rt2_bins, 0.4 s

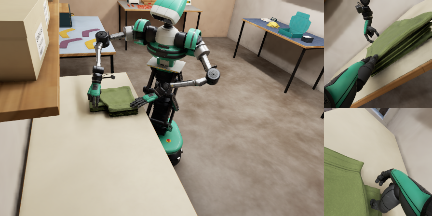R 605 -259 866, -1 -6 -100, 94 33 -3, 47, tips 14 16 124, 24 78 125, 6 78 125, -10 40 66, -21 39 59. L 442 8 814, 20 -18 -96, -67 70 -27, 30, tips 55 -104 74, 27 -144 97, 4 -154 102, -18 -145 97, -40 -122 85. Base. Camera 1709 512 1748, -80 -23 -56, -34 94 9

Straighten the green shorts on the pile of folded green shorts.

0 127 127 128 128 131 128 152 128 131 128 128 126 128 128 126 128 128 128 128 128 128 128 128 128 128 128 128 128 215 128 128 128 128 128 128 128 128 128 128 128 128 128 128 128 128 128 128
